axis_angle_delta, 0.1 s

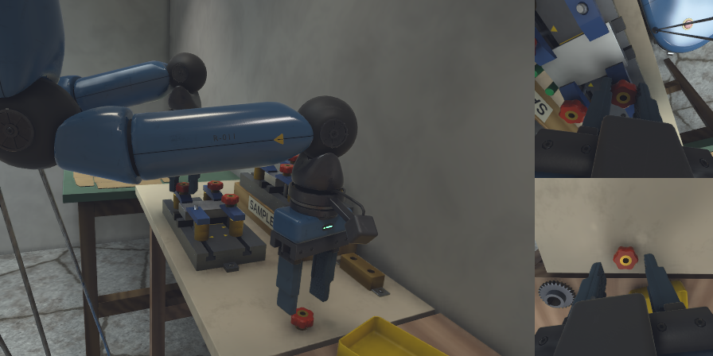R 408 -330 763, 0 0 -100, 98 19 0, 48. L 344 41 806, 0 0 -100, -82 57 0, 30. Base. Camera 141 -702 1046, 45 85 -27, 89 -45 8

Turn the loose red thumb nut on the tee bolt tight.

right position: 0.0 0.0 0.0; rotation: 0.60 0.20 -0.77 0.1
left position: 0.0 0.0 0.0; rotation: 0.00 0.00 -1.00 1.7; gripper: 0.0
base: 0.0 0.0 0.0
